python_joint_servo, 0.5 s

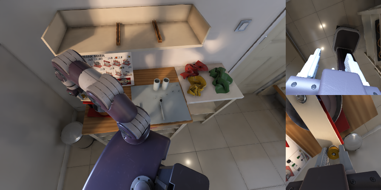R joints 12 43 25 70 0 42 164, 525 -288 194, -1 0 -100, -7 100 0, 27. L joints 17 -15 39 129 0 27 -17, 261 249 293, 0 0 -100, 0 -100 0, 60. Torso joints 834. Base. Head -67 58. Camera -30 -64 895, 21 -49 -85, -92 -40 0
right.servo_j([0.209, 0.756, 0.444, 1.215, -0.004, 0.730, 2.861])
right.gripper.move(0.027)
left.servo_j([0.297, -0.263, 0.679, 2.251, 0.001, 0.475, -0.298])
left.gripper.move(0.060)
torso.move(0.834)
base.move(0.000, 0.000, 0.000)
head.move(-1.161, 1.013)

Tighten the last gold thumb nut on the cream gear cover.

right.servo_j([0.207, 0.765, 0.438, 1.204, -0.004, 0.739, 2.783])
right.gripper.move(0.040)
left.servo_j([0.297, -0.264, 0.679, 2.252, 0.001, 0.475, -0.298])
head.move(-1.159, 1.012)
